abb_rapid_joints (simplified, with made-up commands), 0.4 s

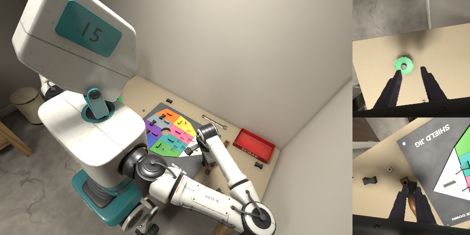R joints 77 77 -79 139 -104 92 -86, 335 -312 85, 14 -10 -99, 55 83 -1, 18. L joints 102 80 -96 114 95 -95 -52, 380 390 137, 0 0 -100, 100 6 0, 46. Torso joints 390. Base. Camera -92 -421 882, 52 38 -76, 63 -78 5
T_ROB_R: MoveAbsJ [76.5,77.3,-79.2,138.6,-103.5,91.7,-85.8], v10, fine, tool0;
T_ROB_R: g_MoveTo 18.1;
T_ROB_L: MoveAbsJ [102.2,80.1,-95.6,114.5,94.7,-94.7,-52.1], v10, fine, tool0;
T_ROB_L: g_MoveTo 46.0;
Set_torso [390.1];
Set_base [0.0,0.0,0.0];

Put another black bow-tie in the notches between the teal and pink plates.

T_ROB_R: MoveAbsJ [79.8,53.6,-82.2,134.0,-104.6,94.2,-89.4], v300, fine, tool0;
T_ROB_R: g_MoveTo 0.0;
T_ROB_L: MoveAbsJ [102.2,80.2,-95.6,114.4,94.7,-94.7,-52.2], v10, fine, tool0;
